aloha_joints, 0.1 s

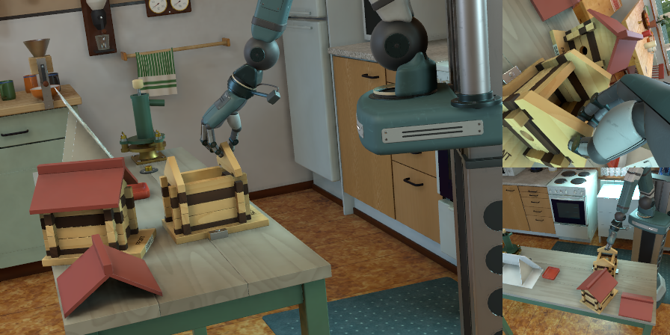R joints 8 14 143 -15 -39, 467 -67 175, 5 -39 -92, 92 37 -11, 11, tips 15 33 124, 24 58 125, 6 60 125. Torso joints 657. Base. Camera 165 1603 550, 14 -96 -24, -99 -12 -11
[0.144, 0.249, 2.503, -0.266, -0.676, 0.12, 0.015, 0.033, 0.124, 0.024, 0.058, 0.125, 0.006, 0.060, 0.125, 0.657, 0.000, 0.000, 0.000]

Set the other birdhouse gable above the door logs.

[0.146, 0.269, 2.502, -0.285, -0.676, 0.00, 0.016, 0.046, 0.120, 0.022, 0.052, 0.123, 0.006, 0.053, 0.123, 0.657, 0.000, 0.000, 0.000]
